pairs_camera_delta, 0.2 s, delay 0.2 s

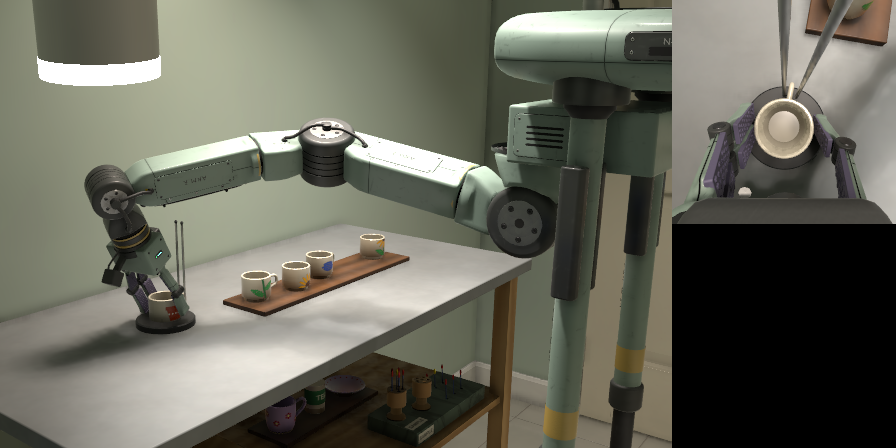R -302 137 1388, 22 76 61, 88 11 -46, 64. Base. Camera 495, 0 -97 -23

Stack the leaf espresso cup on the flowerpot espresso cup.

position x=+0 y=-2 z=-1 rotation rx=+0.0 ry=+0.0 rz=+0.1 grip=+7 | base forward=+0 left=+0 turn_left=+0.0
